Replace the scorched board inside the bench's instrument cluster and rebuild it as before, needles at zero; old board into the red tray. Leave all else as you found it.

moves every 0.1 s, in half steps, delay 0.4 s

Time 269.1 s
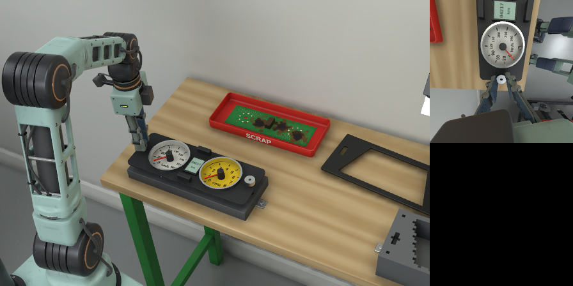C544 R427775537500600500471500404022e410664461

R500500500500568498500
R500500500500530500514
R500500500500512500500
R500500500500498498500
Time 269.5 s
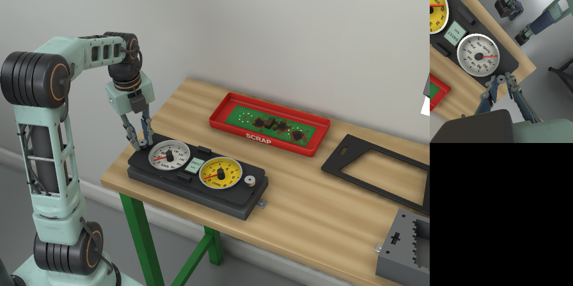C544 R427775537500600500410500456022e409664462

R500500500500456500500
R500500500500412500500
R500500500500394500500
R500500500500392500500
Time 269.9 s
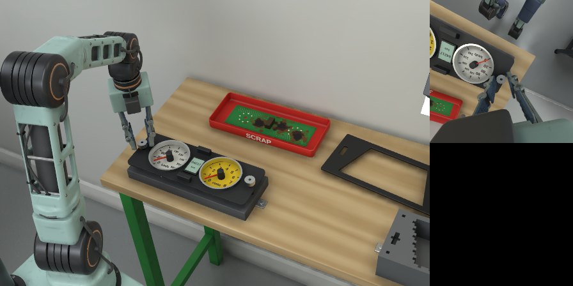C544 R427775537500600500403500477036e409664462

R500500500500390502500
R500500500500390502500
R500500500500390500500
R500500500500390500500
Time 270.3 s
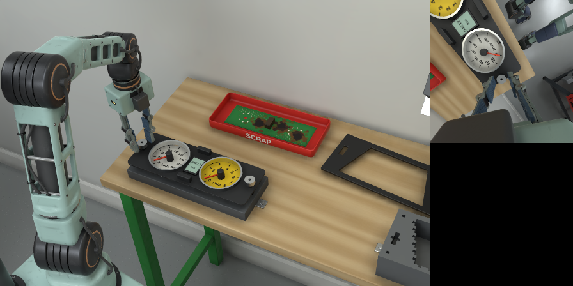C544 R427775537500600500435500424036e409664462

R500500500500390500500
R500500500500390500500
R500500500500390500500
R500500500500390502500
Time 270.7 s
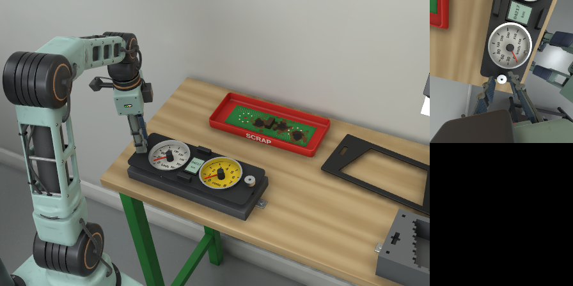C544 R427775537500600500513500401036e410664461

R500500500500390502500
R502500500500392500500
R500500500500390500500
R500500500500390500500
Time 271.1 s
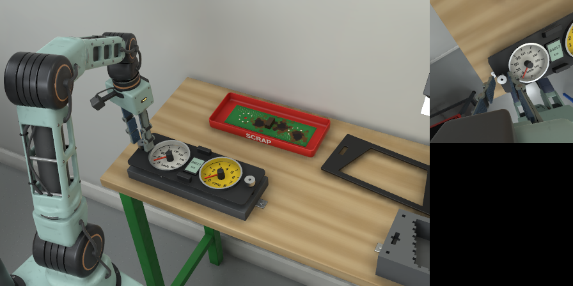C544 R427775537500600500583500444036e411664461

R500500500500390500500
R500500500500390500500
R500500500500392500500
R500500500500390500500
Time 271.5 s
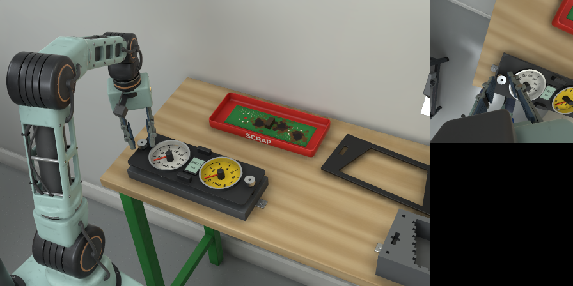C544 R427775537500600500597500524036e412664461

R500500498500390500500
R500500500500392500500
R500500500500392500500
R500500500500390500500
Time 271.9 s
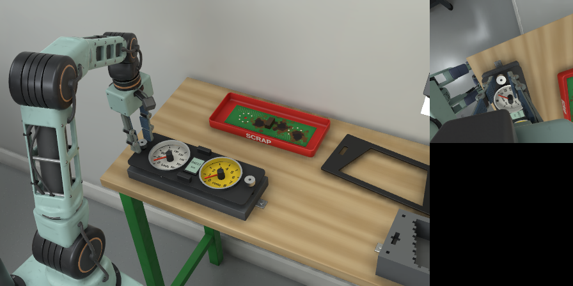C544 R427775537500600500548500588036e412664461

R500500500500390500500
R500500500500398500500
R500500500500432500500
R500500500500468500476
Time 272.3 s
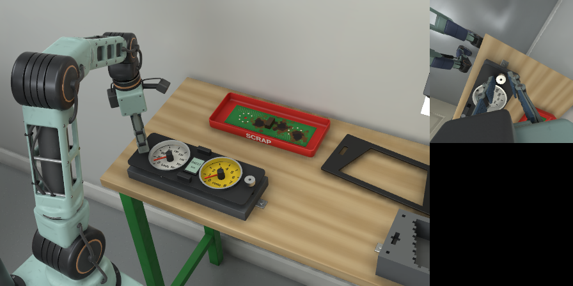C544 R427775537500600500457500590036e414664461

R500500500500488500500
R500500500500496500500
hold
hold
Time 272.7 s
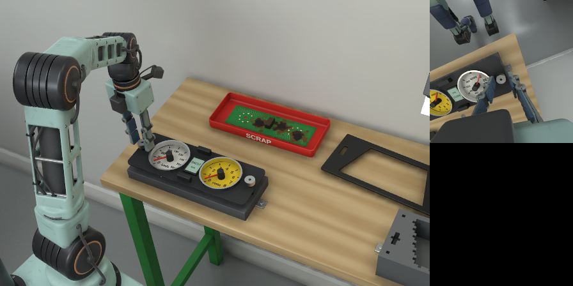C544 R427775537500600500417500556035e414664460

hold
hold
R500500500500544500500
R500500500500588500500
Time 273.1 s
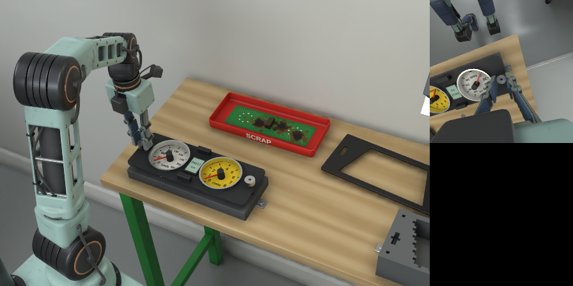C544 R427775537500600500416500555022e414664460

R500500502500602500500
R500500502500604500500
R500500502500606500500
R500500502500606500500
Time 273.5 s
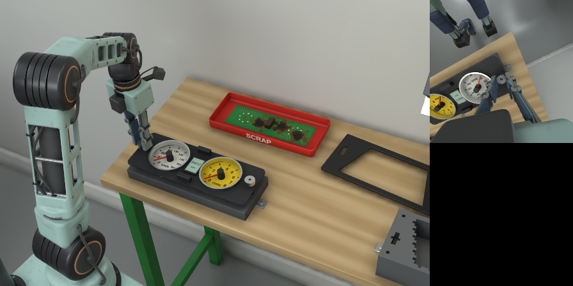C544 R427775537500600500431500572022e414664460

R498500502500604500500
R498500502500604498500
R498500502500604498500
R500500502500604500500
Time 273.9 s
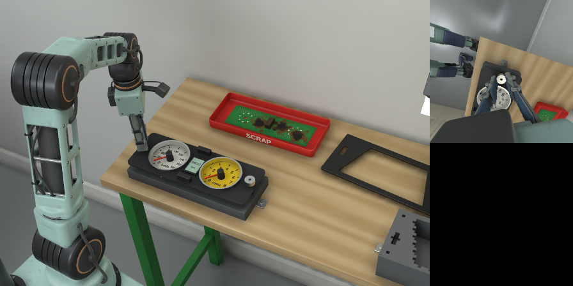C544 R427775537500600500503500600022e413664461

R500500502500602500500
R500500502500604500500
R500500502500606498500
R500500502500606498500
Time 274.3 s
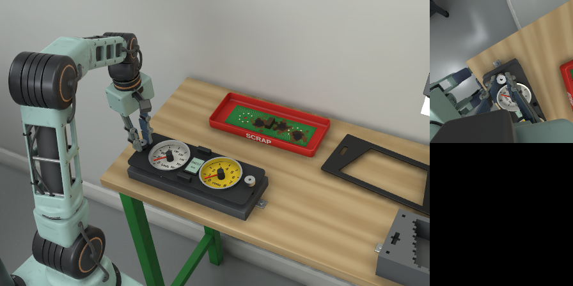C544 R427775537500600500574500568022e412664461

R500500502500604498500
R500500502500604498500
R500500502500604498500
R500500502500604498500
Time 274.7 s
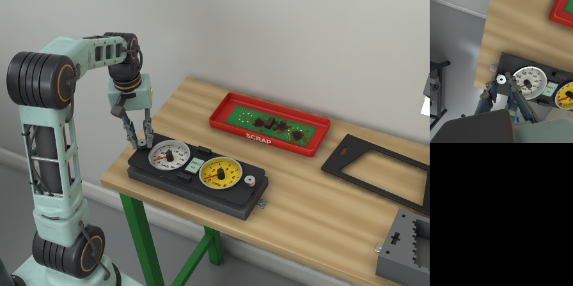C544 R427775537500600500600500496022e411664461

R500500502500606498500
R500500502500606498500
R500500502500604498500
R500500502500604498500
